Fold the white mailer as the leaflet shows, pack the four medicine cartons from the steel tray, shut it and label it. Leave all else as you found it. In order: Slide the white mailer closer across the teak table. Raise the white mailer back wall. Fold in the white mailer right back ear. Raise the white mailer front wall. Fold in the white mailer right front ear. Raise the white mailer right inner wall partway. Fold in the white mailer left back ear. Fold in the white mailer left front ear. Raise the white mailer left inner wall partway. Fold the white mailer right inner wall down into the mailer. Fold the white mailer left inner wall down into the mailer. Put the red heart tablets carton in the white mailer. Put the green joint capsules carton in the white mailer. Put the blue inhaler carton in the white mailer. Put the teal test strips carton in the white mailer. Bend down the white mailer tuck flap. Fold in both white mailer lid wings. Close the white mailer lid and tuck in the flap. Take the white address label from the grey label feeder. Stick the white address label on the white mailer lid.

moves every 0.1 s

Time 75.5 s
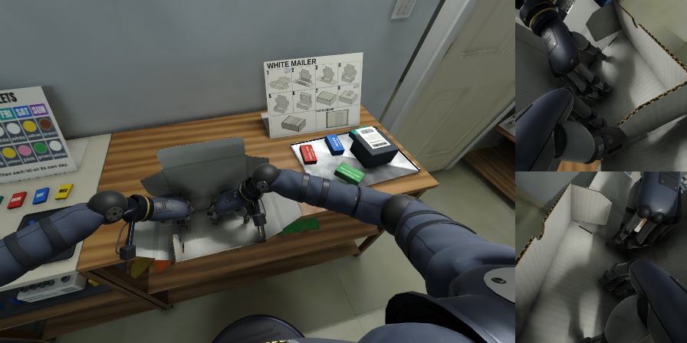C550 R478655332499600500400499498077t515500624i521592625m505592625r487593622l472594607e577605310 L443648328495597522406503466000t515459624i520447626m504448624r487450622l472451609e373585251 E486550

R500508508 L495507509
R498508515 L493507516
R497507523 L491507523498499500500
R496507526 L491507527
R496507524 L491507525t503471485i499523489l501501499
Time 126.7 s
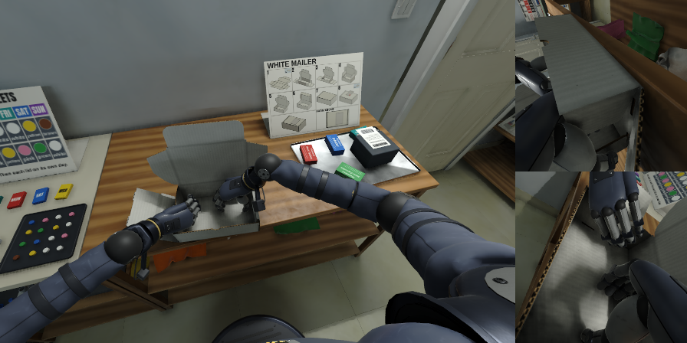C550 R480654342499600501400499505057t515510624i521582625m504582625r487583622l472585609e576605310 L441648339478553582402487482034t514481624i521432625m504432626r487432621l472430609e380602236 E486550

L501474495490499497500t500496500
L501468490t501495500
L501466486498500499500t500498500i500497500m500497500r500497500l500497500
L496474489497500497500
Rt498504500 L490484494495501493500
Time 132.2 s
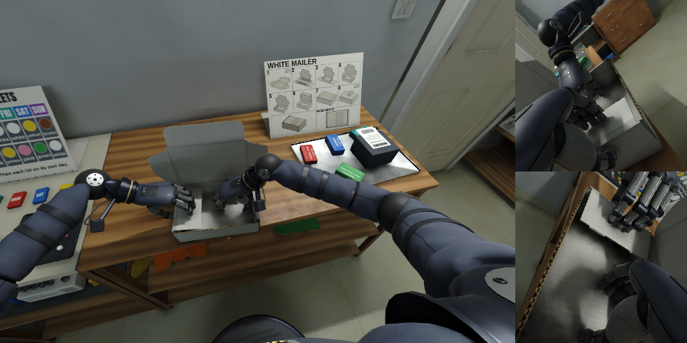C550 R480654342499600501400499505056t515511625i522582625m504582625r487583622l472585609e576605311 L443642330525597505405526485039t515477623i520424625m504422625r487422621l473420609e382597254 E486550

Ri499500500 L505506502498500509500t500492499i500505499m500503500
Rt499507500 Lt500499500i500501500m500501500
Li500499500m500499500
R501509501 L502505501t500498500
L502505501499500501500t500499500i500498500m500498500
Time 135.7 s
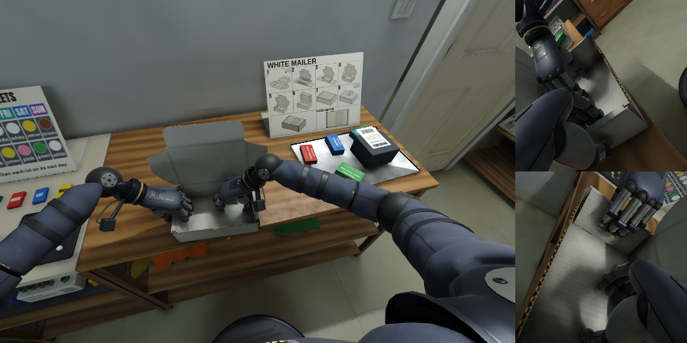C550 R480654342499600501400499505056t515511624i521582625m504583625r487583622l472585609e576605310 L439648329507600501401507485016t516465623i521434625m504434625r487430621l472435609e382596256 E486550

Ri501500500 L499500501501500497500t501487496i500509498r500502500
L498500501501500492500t501486496m500504499
L498499501501500489500t501485495i500510498m500505499r500502500l500501500
Rt498505501 L498499501501500488500t502484494i499512497m500506498r500502500
Rm499500500 L498500501502500489500t502482493i499513496m500507498r500502500l501502500
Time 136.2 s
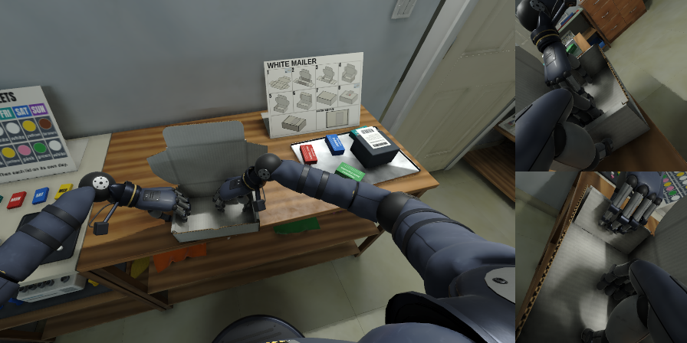C550 R480654342499600501400499505056t515511624i521582625m505582625r487583622l472585609e576605310 L439648329521598503403521485014t516464623i521435625m504434625r487433621l472436609e382598253 E486550

L499500501502500491500t502481493i499513496r500502500e500503495
L499499501501500494500t502480492i500514496r500503499l501503499
Rt498506500i499500500 L500500502500500497500t502479492m501506498
L500500502t502478491r500503499
Lt502477490i499513495r500502500
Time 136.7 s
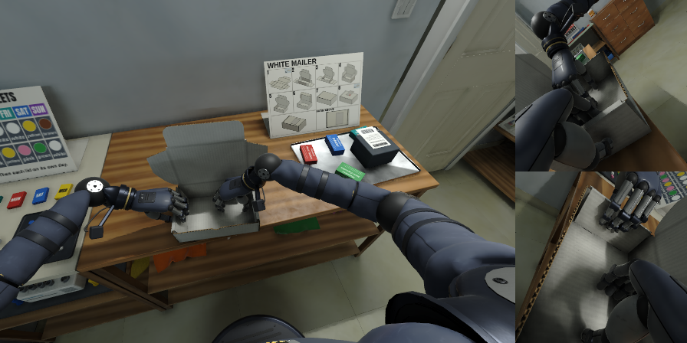C550 R480654342499600501400499505056t515511625i521582625m504582625r487583622l472585609e576605310 L439648329530595505406530486012t516464623i521437625m504436625r487435621l472436609e383599252 E486550

Lt503476489i499514495m500506498l500502500
Lt503475489
Lr500503500
L501500501l500503499
hold
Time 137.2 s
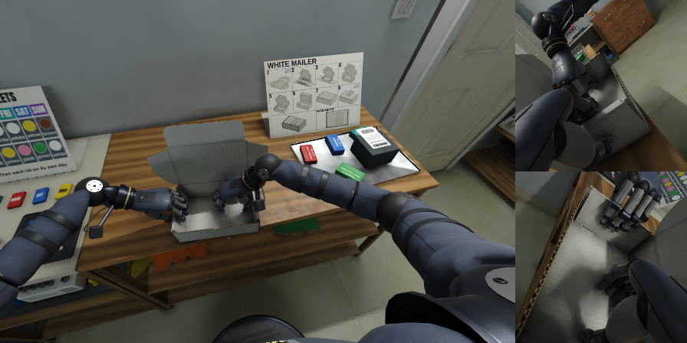C550 R480654342499600501400499505056t515511625i521582625m504582625r487583622l472585609e576605310 L439648329530595505406530486010t516463623i521438625m504437625r487437621l472436609e383599252 E486550

Rt499506499 Lr501503499l500503499
hold
hold
Rt499507500 Lt503475488
Rm501500500
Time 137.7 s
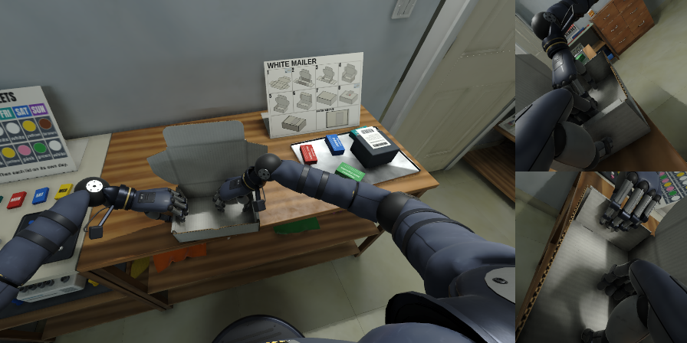C550 R480654342499600501400499505056t515511624i521582625m504582625r487583622l472585609e576605310 L439648329530595505406530486009t516463623i521439625m504438625r488437621l472436609e383599252 E486550

Ri501500500
L501500501500499497500
L500499501501499494500l501503500
L499499502501499492500
Rm499500500 L499500502501500491500t502476489
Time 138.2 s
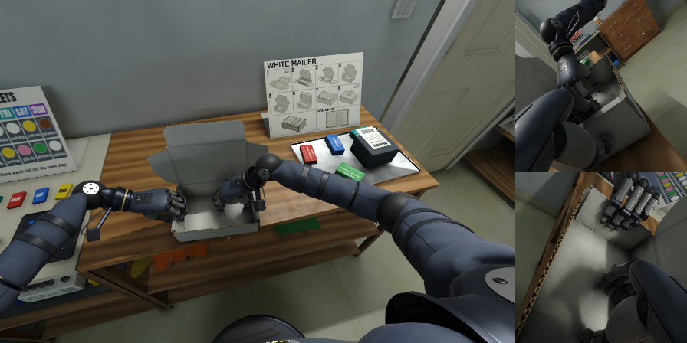C550 R480654342499600501400499505056t515511624i521582625m505582625r487583622l472585609e576605310 L439648329538592506409538486008t516462622i521439625m504438625r488437621l472435610e383600251 E486550

L500500501501500494500t502477489
Rt498507500 L501499501500499497500l501505499
hold
Ri500500501 L501499502
Ri499500501m500500501
Rt498508500
Lm500502499
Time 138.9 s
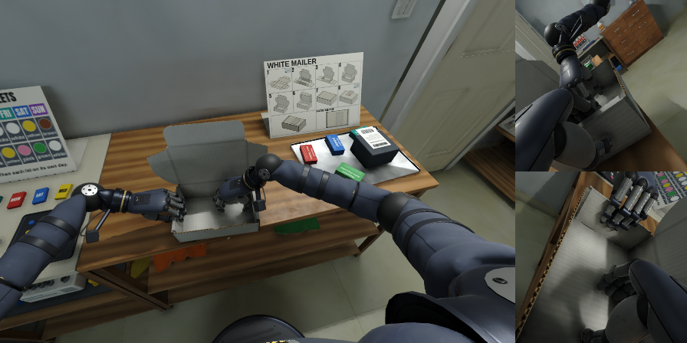C550 R480654342498600501400498505056t515511624i521582626m504582626r487583622l472585609e576605310 L439648329541591507410541486006t516461622i521441624m504440624r488438621l472435610e384602251 E486550

Rt499508500 L502499502501499503500
Ri500501500m501500500 L503500502502499509500
L504500502503498513500t502478490
Ri500501499 L505501503504497515500t502479491i500510496
Rm500500499 L505502504506498516500t502482493i500507497m500501499
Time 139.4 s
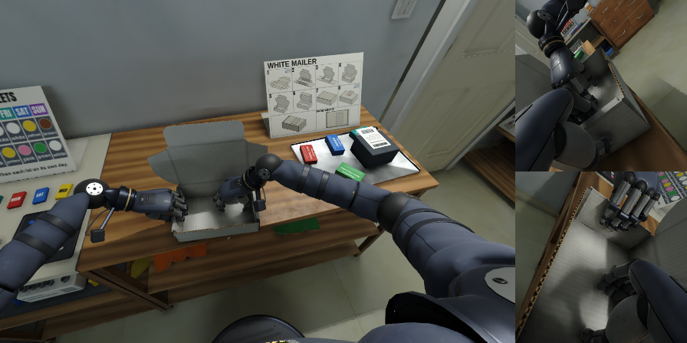C550 R480654342499600501400499505056t515511624i521582626m504582626r487583622l472585609e576605310 L439648330523597511404524486006t516461622i521441624m504440624r488439621l472437609e382599250 E486550

L504503504507498516500t501485494i500506498
Rt500508500 L504505504508498516500t500486494i499505498m500499500r499500500
L503506505508498515500t500485494l500502500
Ri500499500 L502506507511498511500m500501500r500501500e497496498
Rt501508500 L501508508514499507500t501481492i500508497m500502499
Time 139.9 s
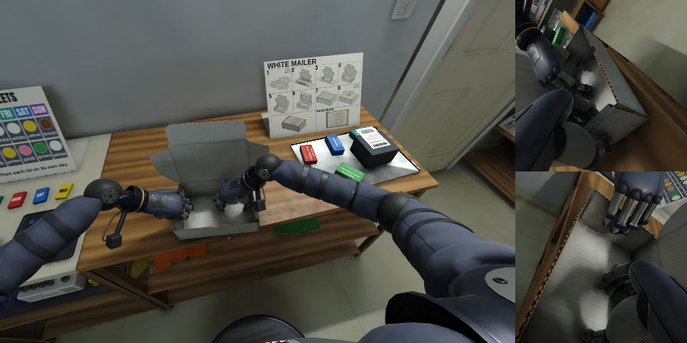C550 R480655342499600501400499505056t513511624i521583625m504582625r487583622l472585609e576605311 L439649332496596527401500484006t517461622i521441624m504439624r487438621l472439609e379595250 E486550

Rt502508500 L501509507516500504500t501480491i500509497m500503499r500502499
L500509508517500501500t501478490i500511497m500504499r500503499l501503499
Rt503508500 L499510509517500501500t502477490
Rt504508500 L499509509517500502500i499509497m500505498
L500510507516500503500
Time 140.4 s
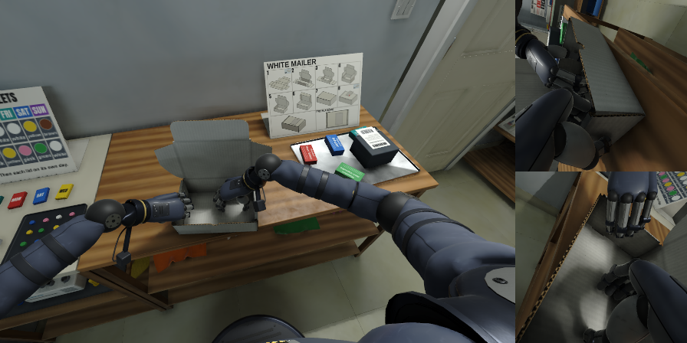C550 R480655343499600501400499505055t512512624i521582625m504582625r487583622l472585609e576605311 L438650337491583555401500484005t515461622i521442624m504440624r487438621l472439609e378597243 E486550

Rt505507500 L500512505513500502500
Rt506507500 L499514503510500501500
L499517502507500501500t505477489
Rt507507500 L499519502504499501500
Rm500500501 L499520501502499501500t505476489i500511496l501502500
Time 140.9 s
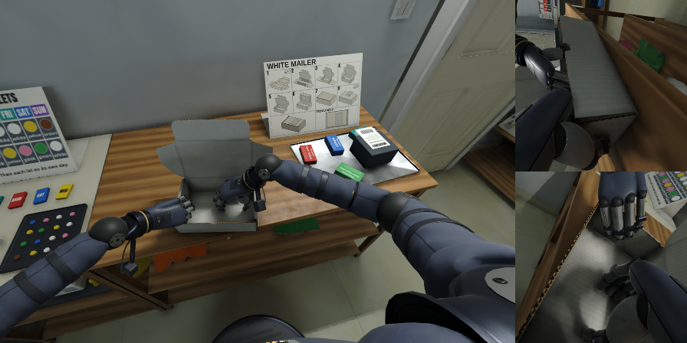C550 R480655343499600502400499505055t512512624i521582625m504582625r487583622l472585609e576605311 L438652338490571569401501484004t513461622i521443623m504440623r487439621l472439609e378600238 E486550

Rt507506501 L499521501
hold
hold
Rt508506500
hold
hold
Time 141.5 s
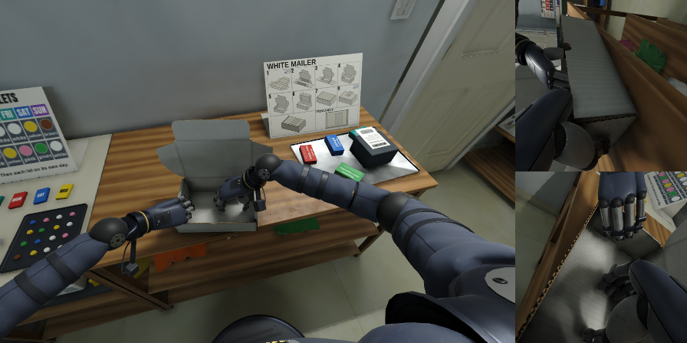C550 R480655343499600502400499505055t513512625i521582625m504582626r487583622l472585609e576605311 L438652338490571569401502484004t512461622i522443623m504441623r487439621l472439610e378600238 E486550

Rt508505500 L499513502499505503500t504484494i499507498m500503500r500502500
L500507503498509502500t501496499i500502500m500501500r500501500l500501500
L501503505498508502500t500501500i500499500m500499500r500499500l500499500
L502499507498507501500t500499500
Rt507506500 L502498512m500499500r500499500
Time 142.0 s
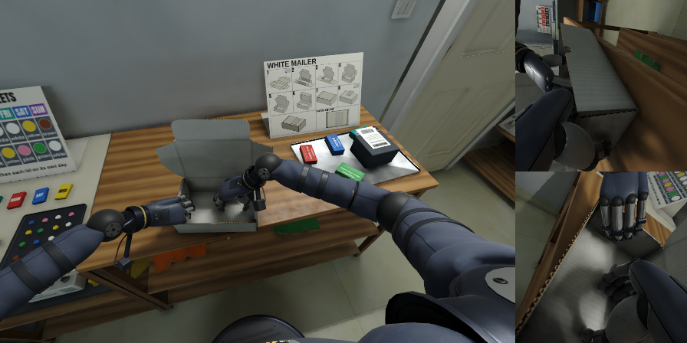C550 R480654343499600501400499505056t514511624i521582625m504582626r487583622l472585609e576605310 L439651338496574567400500494008t513464623i522442624m504441623r487439621l472439609e376595242 E486550

Rm499500500 L501499517499502500500t499497499i500501500m500502500
L500501518498501500500i500501500
Rt507506500 L500502518498500500500t502502501i500498502m500500502r500503501l501501500
L500502516t502496500i499498501m500497502r500504501l501502500
L501504513t503484495i499504498m501500500
